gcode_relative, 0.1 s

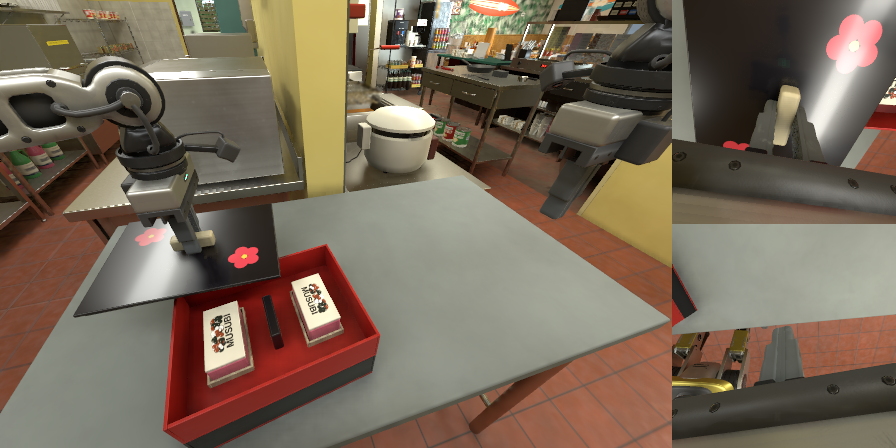R 360 -310 251, 0 0 -100, 30 -95 0, 0. L 441 184 166, 0 1 -100, -99 -16 0, 18. Base. Camera 126 -8 431, 78 -8 -62, -10 -99 0

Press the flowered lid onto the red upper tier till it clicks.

T2 G91 G1 X-15.3 Y-17.7 Z0.2 A-0.3 B0.1 C1.4 S7.6
